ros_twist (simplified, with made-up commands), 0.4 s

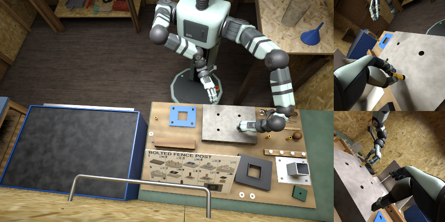R 404 223 165, 46 40 -79, 59 53 61, 81, tips 13 -10 103, 18 89 104, 3 90 105, -11 90 102. L 496 440 121, 0 0 -100, -21 98 0, 8, tips 13 -28 104, 21 -48 106, 6 -49 105, -8 -35 49. Base. Camera 911 286 1136, -31 -24 -92, -44 90 -9

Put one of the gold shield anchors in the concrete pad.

right_twist: {linear: {x: 0.000, y: 0.000, z: 0.000}, angular: {x: 0.00, y: 0.00, z: 0.00}}
right_gripper: {position: 0.081}
right_thumb: {thumb_x: 0.000, thumb_y: 0.000, thumb_z: 0.000}
right_index: {index_x: 0.000, index_y: 0.000, index_z: 0.000}
right_middle: {middle_x: 0.000, middle_y: 0.000, middle_z: 0.000}
right_ring: {ring_x: 0.000, ring_y: 0.000, ring_z: 0.000}
left_twist: {linear: {x: -0.001, y: 0.001, z: -0.004}, angular: {x: 0.00, y: 0.00, z: 0.00}}
left_gripper: {position: 0.000}
left_thumb: {thumb_x: 0.000, thumb_y: 0.000, thumb_z: 0.000}
left_index: {index_x: 0.000, index_y: 0.000, index_z: 0.000}
left_middle: {middle_x: 0.000, middle_y: 0.000, middle_z: 0.000}
left_ring: {ring_x: 0.000, ring_y: 0.000, ring_z: 0.000}
cmd_vel: {linear: {x: 0.000, y: 0.000}, angular: {z: 0.000}}
